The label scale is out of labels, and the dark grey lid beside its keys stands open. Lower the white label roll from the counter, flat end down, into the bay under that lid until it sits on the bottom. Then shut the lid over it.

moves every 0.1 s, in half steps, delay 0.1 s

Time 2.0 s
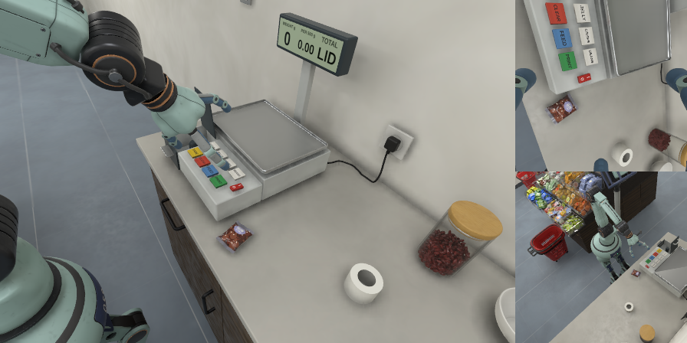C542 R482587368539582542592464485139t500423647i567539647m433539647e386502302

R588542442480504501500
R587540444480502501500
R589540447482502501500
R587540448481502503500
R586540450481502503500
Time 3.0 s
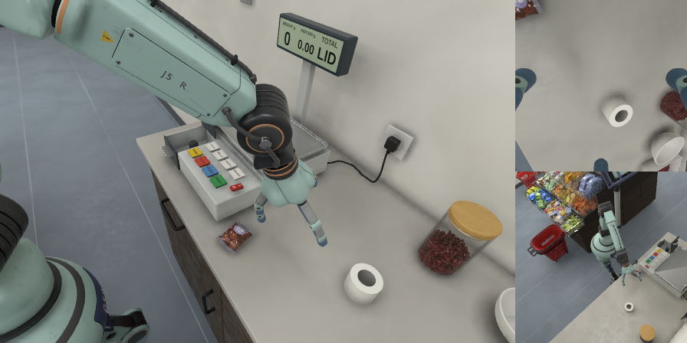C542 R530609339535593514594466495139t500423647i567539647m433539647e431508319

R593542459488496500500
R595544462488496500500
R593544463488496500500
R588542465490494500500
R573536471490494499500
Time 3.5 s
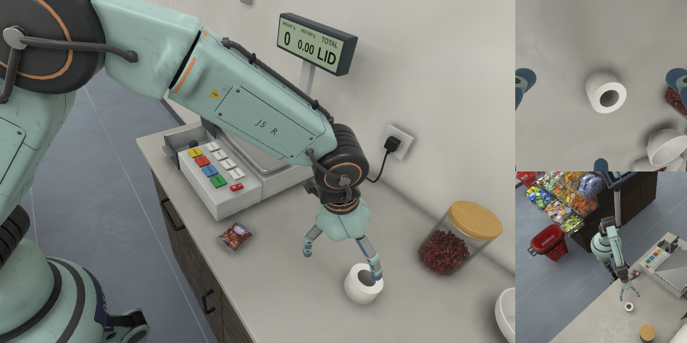C542 R555620328533594506594467503139t500423647i567539647m433539647e455521319

R554528480492496497500
R532516491
R513508496
hold
hold
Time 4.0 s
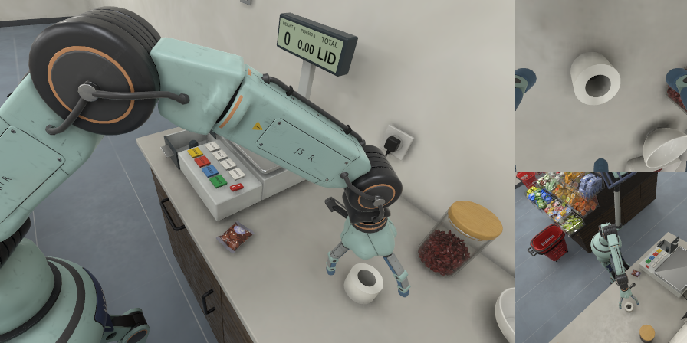C542 R565626324533594503594467507139t500423647i567539647m433539647e466531318

R502502502t500501500i499500500m501499500
R512514502t500505500i496498501m504498501
R522530503500498500500t500513503i485491504m515492504
R528550502500496500500t500504501i495497502m505497502
R530558503498496500500t500511502i485491503m516491503
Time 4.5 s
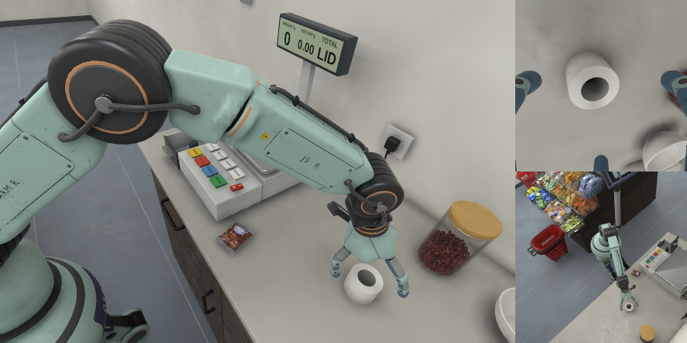C542 R568630324533594503594467507123t500430648i560535649m440535649e468533318

R526558502t500497499i501501499m499500499
R520550503t500507501i489494501m510494501
R514540502t500493498i510506497m490506497
R510528501i509505497
R504514501
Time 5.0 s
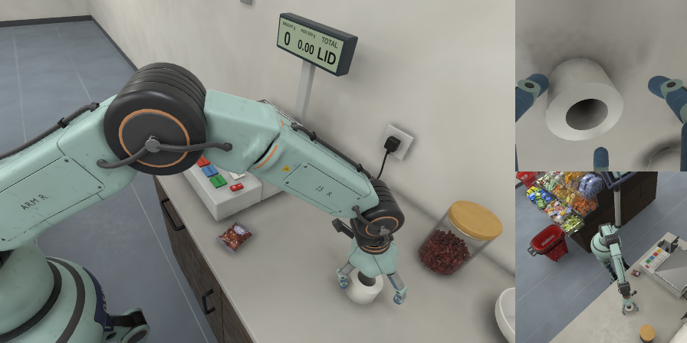C542 R574644325533594502594467509115t500432648i555532649m445532649e476544318

Rt500497499m495503498
R500500500
hold
Rt500508500i495497500m504497500
Rt500514500i490494500m510494500
Rt500512500i490494500m510494500
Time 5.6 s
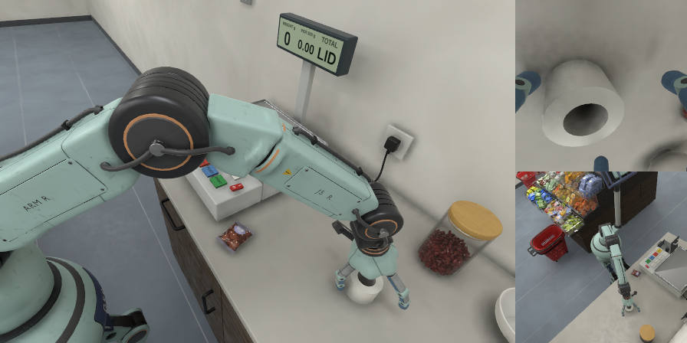C542 R574645325533594503594467509128t500428647i563536647m438536647e477545318

Rt500507500i490494500m510494500
Rt500491500i490494500m510494500
Rt500490500i490494500m510494500
Ri490494500m510494500
Ri490494500m510494500
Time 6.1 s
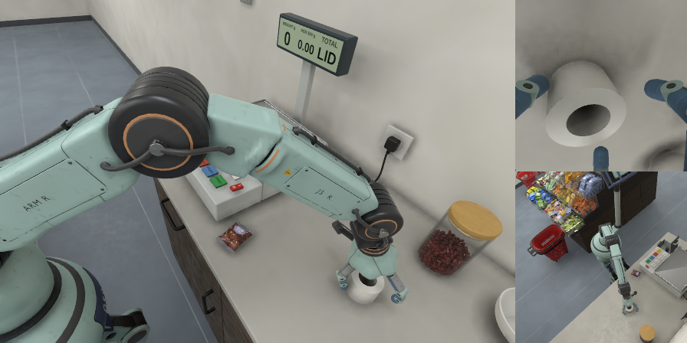C542 R574645325533594503594467509101t500432647i547527647m453527647e477545318

Ri490494500m510494500
Ri490494500m511494500
Ri489494500m511494500
Ri489494500m511494500
Ri489494500m511494500
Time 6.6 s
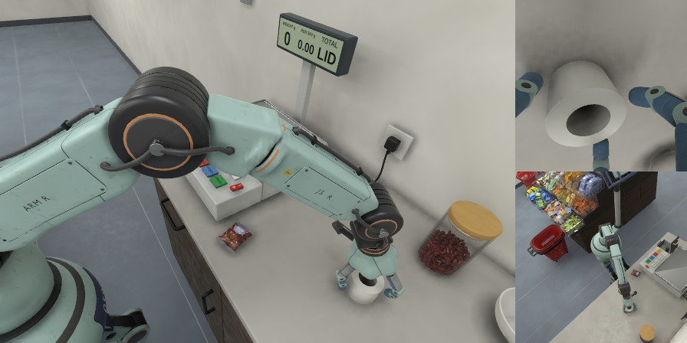C542 R574645325533594503594467509081t500429647i533519647m467519647e477545318

Ri489494500m511494500
Rt500505500i495497499m501499499
Rt500515500i495497497m505497497
Rt500521500i490494494m510494494
Rt500524499i484491491m518490491
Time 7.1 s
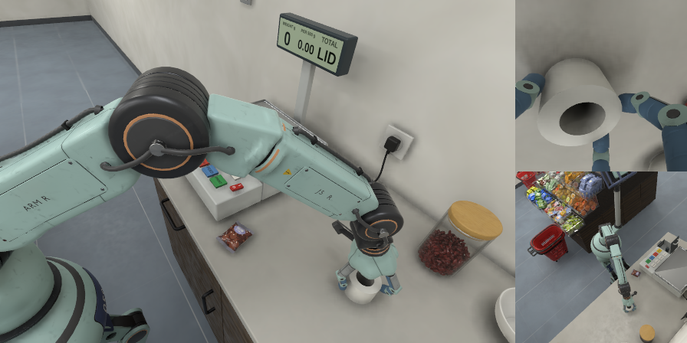C542 R574645325533594503594467509063t500434647i522513646m476513646e477545318

R500498500i483489491m518488491
R500486500
R500472500
R498452502
R493438505
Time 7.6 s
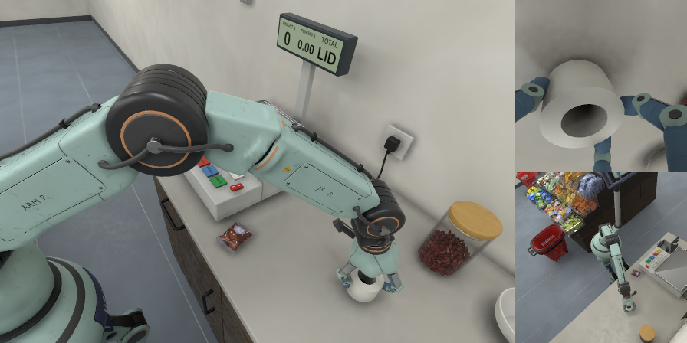C542 R574642325533594503594467509059t500439646i520514645m479514645e476544318

R488438510
R488448512
R493470509
R495492503
R500498500
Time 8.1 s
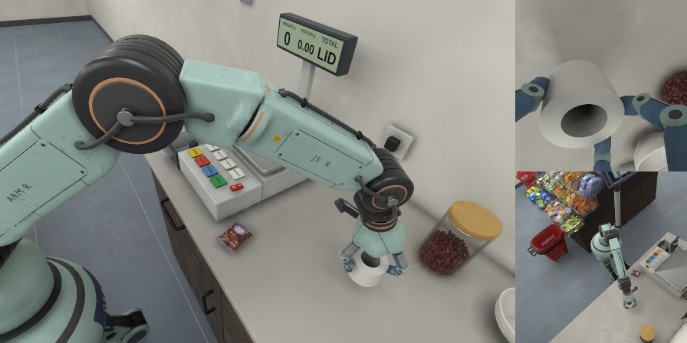C542 R572629327533594503594466509059t500439646i521514645m479514645e471537319

hold
R498496502
R485482508
R469466520500498500500
R445462540t500519500i484490492m517489492
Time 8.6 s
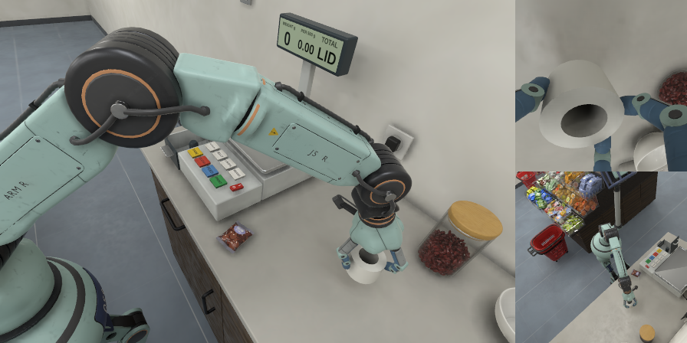C542 R570626328533594503594466509059t500439646i520514645m479514645e470536319

R427466556500496502500
R419472565500494502500
R419476569500494502500
R419478569500492502500
R417476570500490502500
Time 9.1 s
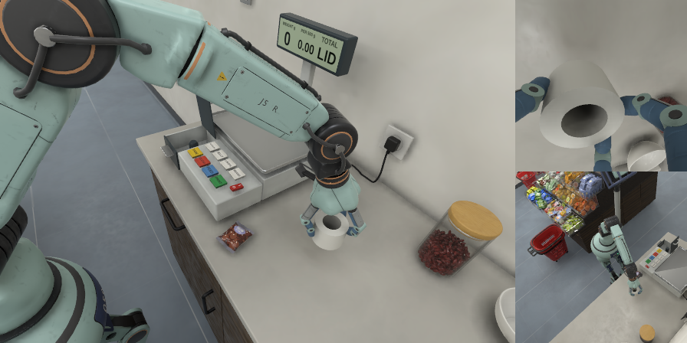C542 R550618344533594504593467514059t500439646i520514645m479515645e455522324

R417478570500488502500
R419482571500488502500
R419484571499488504500
R417486568499486504500
R415488570500486502500
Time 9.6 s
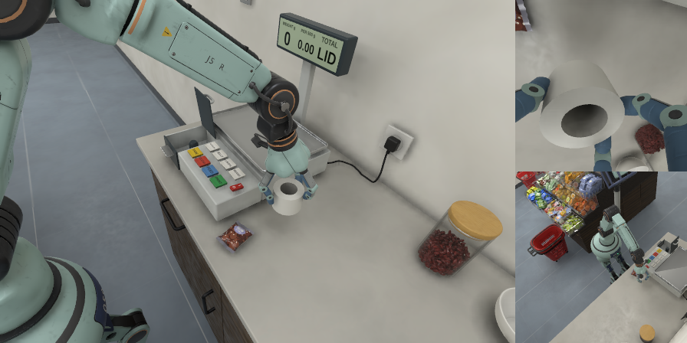C542 R527613363531595506592468524059t500439646i520514645m479515645e439513328

R417490570502486502500
R415494570499484504500
R417496568499484504500
R417498570500486502500
R417500570500486502500
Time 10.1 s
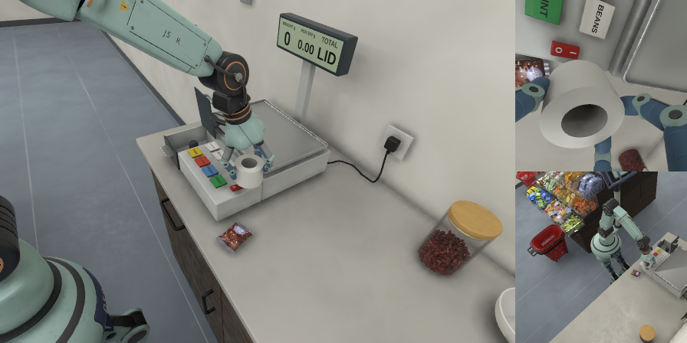C542 R504611382529595510588469537059t500439646i520514645m479515645e428508329

R417500570500486502500i484491492m518490491
R416500572502488502500
R418504575501488504500
R422504575499488504500
R426506578500490502500
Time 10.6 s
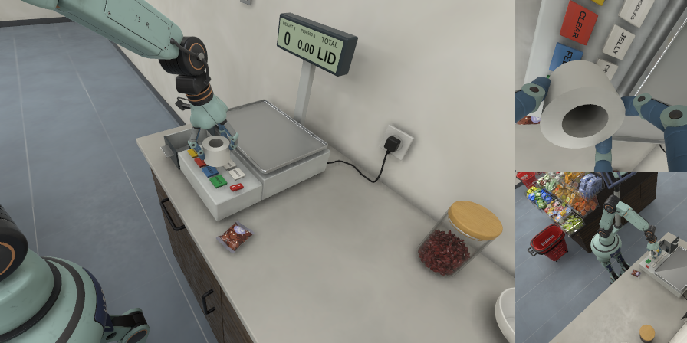C542 R481612401527595513583470547059t500439646i521515645m479515645e422507332

R427506582500490502500
R429508584500492502500
R430508587502494502500
R436510587502496500500
R443510582
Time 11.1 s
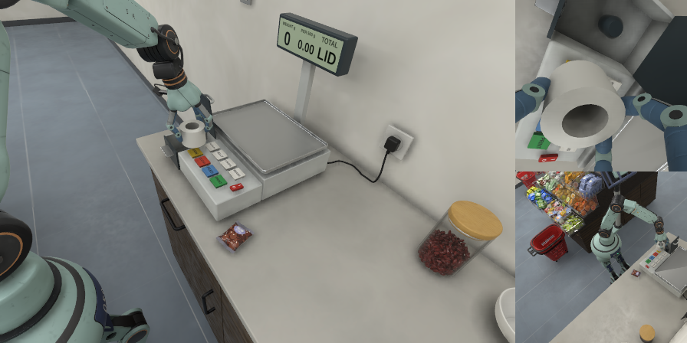C542 R462614424525596514580471553059t500439646i521515645m479516645e420510343

R453508568500498502500
R468506550
R486502524502498500500
R497500508
hold
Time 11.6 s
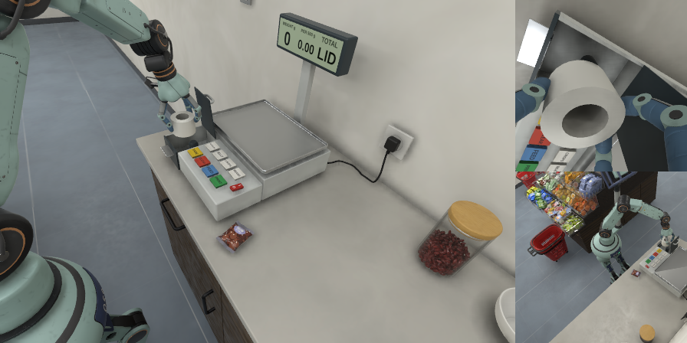C542 R453616437525596515579471554059t500439646i521515645m479516645e419515354

hold
R511514510
R522530517502500500500t500517499i483491492m517489492
R524540518502498500500
R520542515
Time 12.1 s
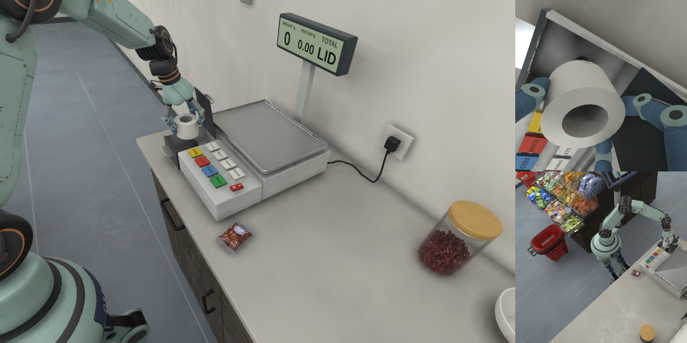C542 R455620440525596516579471554059t500440646i520515645m479516645e420517356

R511540510
R503538505
R500534500
R500532498
R500532500
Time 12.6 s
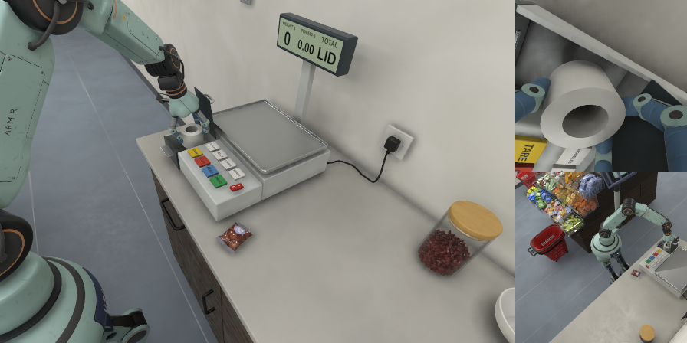C542 R457631441525596516579471554059t500440646i520515645m479516645e423522362

R500532500
R500530500
R500526498
R498524498
R498520500
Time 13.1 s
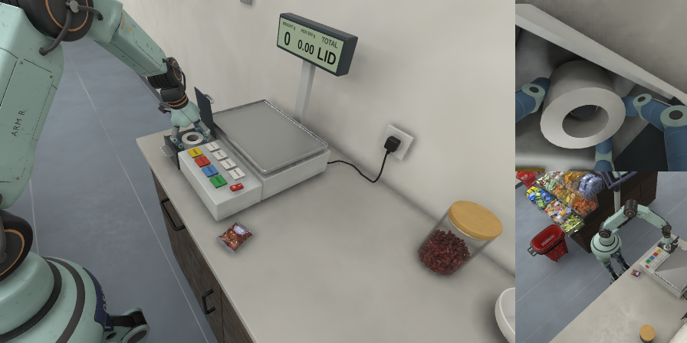C542 R458639441525596516579470554059t500440646i520515645m479516645e424525366

R500512500
hold
hold
Rt500490499i505503500m494503500
Rt500487498i504502499m495503500
Rt500485497
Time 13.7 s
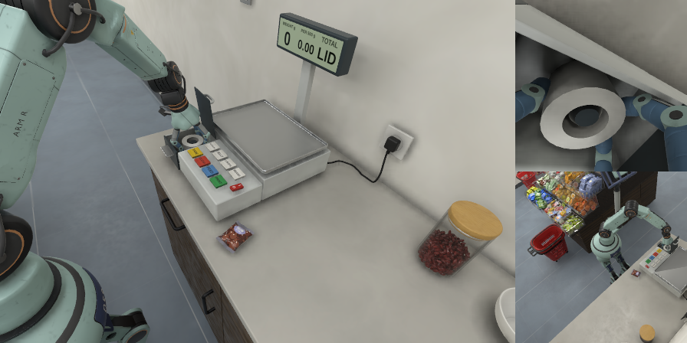C542 R457641441525596516579470554060t500439646i521515645m479516645e424526367

Rt500490498i505503500m496502500
Rt500493499i505503501m500501500
Rt500499501i506504502m501499500
Rt500502502i507503502m503498500
Rt500505503i507502502
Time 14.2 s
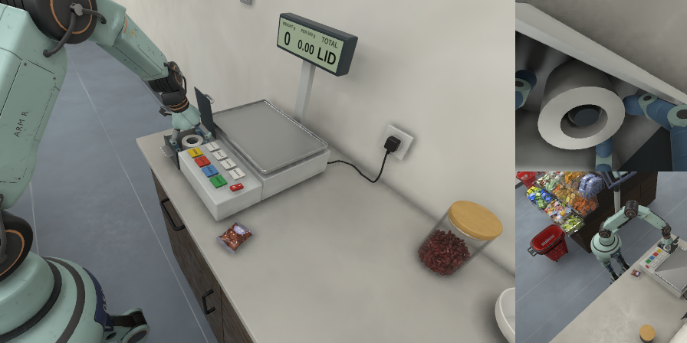C542 R458641441525596516579471554076t500424645i525519645m475518645e424526367

Rt500507504i506500502
Rt500505502i505498502m500500501
Rt500502499i503496500m499501500
Ri501494499
R497498504t500498498i500494498
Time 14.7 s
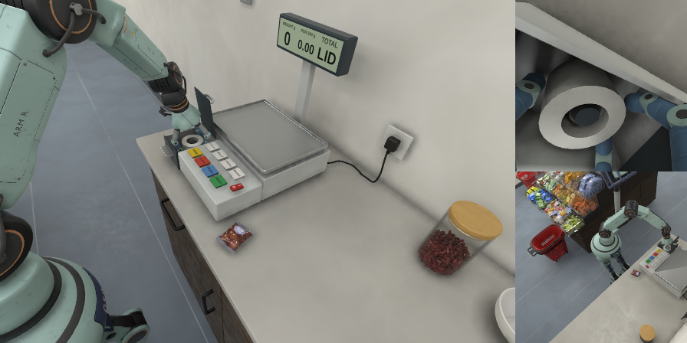C542 R458641441525596516579471554071t500431647i526519646m476517646e424526367

R499484504i499495498
R501466504i499497498
R498452500i499501499
R495442495t500502500i500503501m499499501
R489424492502500498500t500503501i501502502m499498501
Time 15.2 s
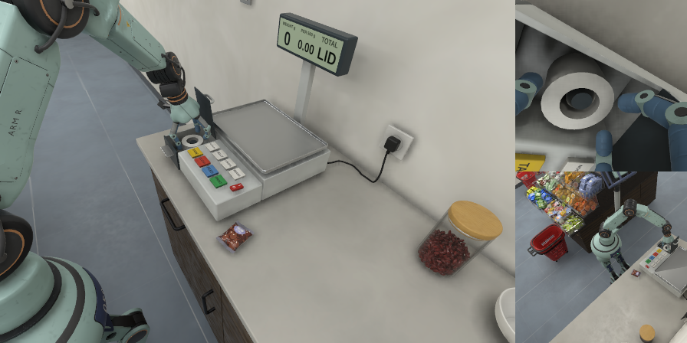C542 R457633441525596516579470554069t500429646i524514644m476518645e423524364

R483408489m498498501
R480398487503500496500i501500502
R483398489503500494500t500501500
R493400495503500496500
R502408502
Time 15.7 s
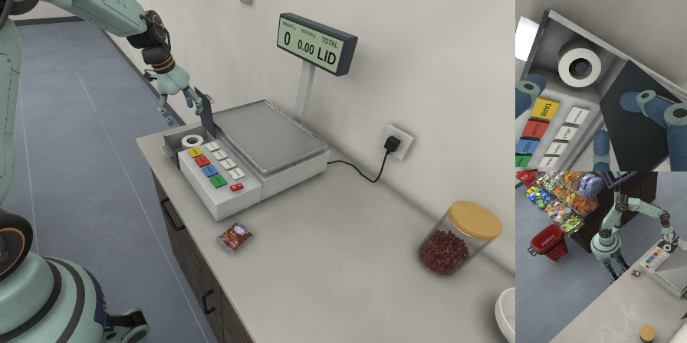C542 R453607439528594519577466553069t500433647i526516646m474516646e418514351

R515426510
R529450521
R539476526
R542496529
R539514526
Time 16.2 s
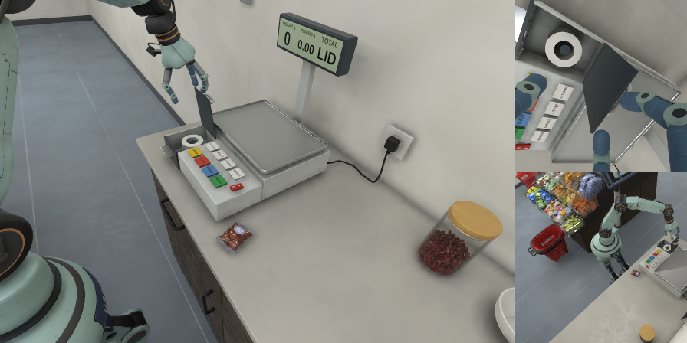C542 R460593443527594519577466554069t500433647i526516647m474516646e418513349

R529526521
R513534508
R495534495
R478522485
R467510479
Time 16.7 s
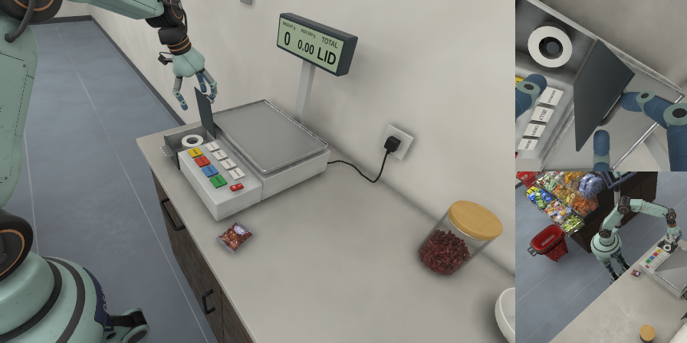C542 R463600446528594519578466553069t500433647i526516647m474516646e421517355

R460506472
R452510468i500499500
R447520466
R445528463
R447536464
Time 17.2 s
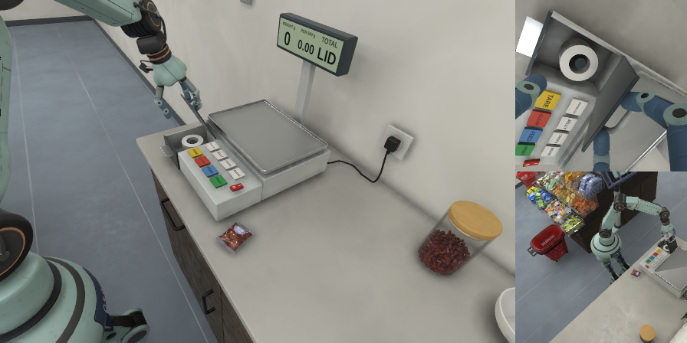C542 R451604437528594520577466553069t500433647i526516647m474516646e416512348

R451544466
R454552471
R459558474
R467564479
R474564484
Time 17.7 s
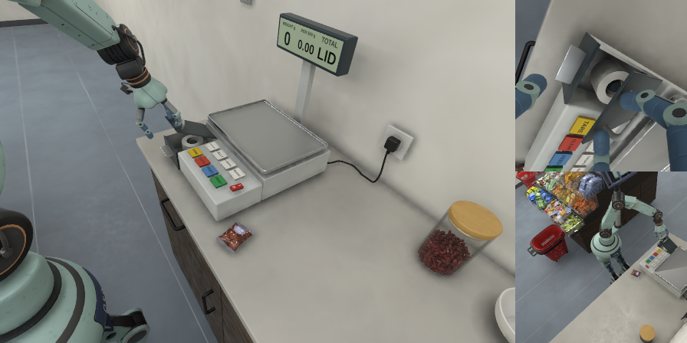C542 R439618429528594519577466553069t500433647i526515647m474516646e413510345

R482556487
R489546492
R492534497
R496526497
R498524498
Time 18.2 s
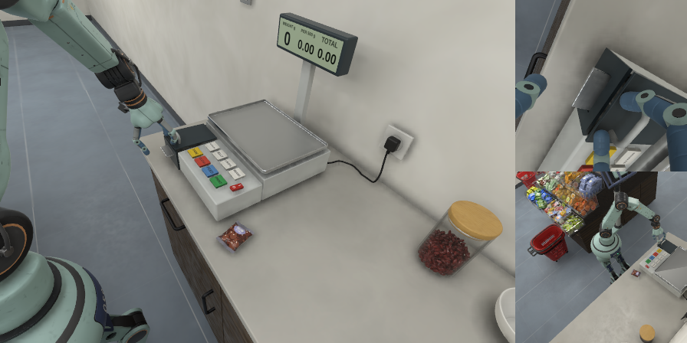C542 R435630426528594519577466553069t500433647i525516646m474516646e413512351

R500526498i502499500m500499500
Rm499497501
R502516500m499496502
R502516500i501498501m499497501
hold
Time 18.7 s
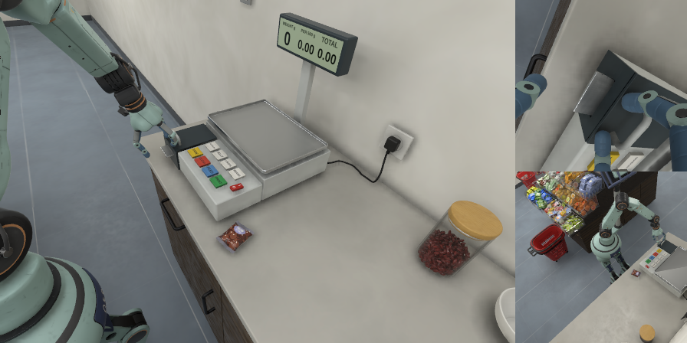C542 R435632426529594520577465553070t500433647i526517646m474517646e413513352

R500512500m499498501
R495494495i500499500m500499500
R487468490t500499500i501500500m499500500
R483430489t500496500i508505500m492505500
R482406485t500487500i527515501m472516501
R482400487t500486500i537520501m463520501
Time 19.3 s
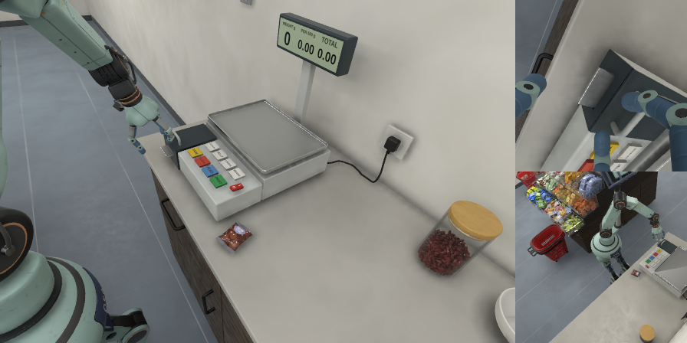C542 R433625425528594519577466553073t500432647i527518646m473517646e412510346

R487406492t500491500i537520500m463520500
R491424495t500495500
R493444495500500500500
R496474497
R500492500
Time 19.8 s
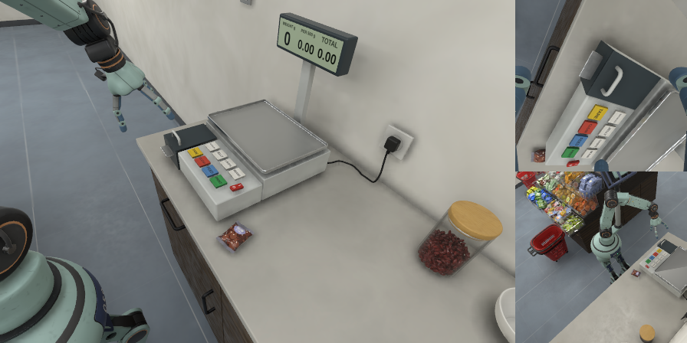C542 R429602422528594520577466553142t500417647i570541647m430541647e409505332

Rt500501500
hold
hold
hold
hold
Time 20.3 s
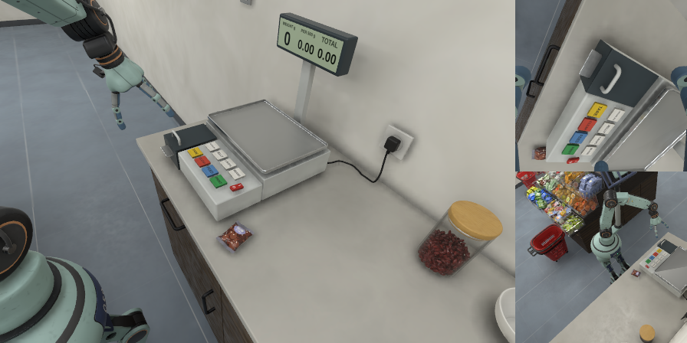C542 R429601422528594520577466553142t500418647i571541647m429541647e409505332

hold
hold
hold
hold
hold
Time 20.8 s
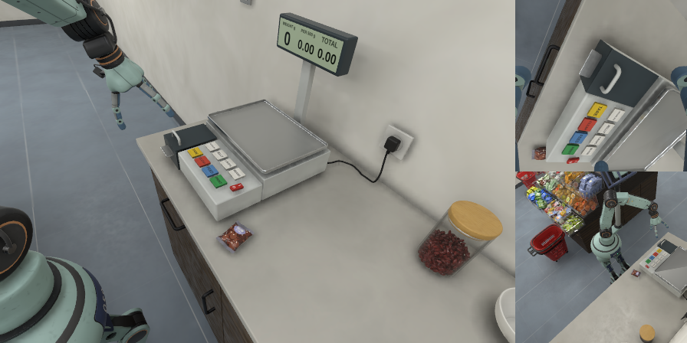C542 R429601422528594520577466553142t500418647i571541647m429541647e409505332

done
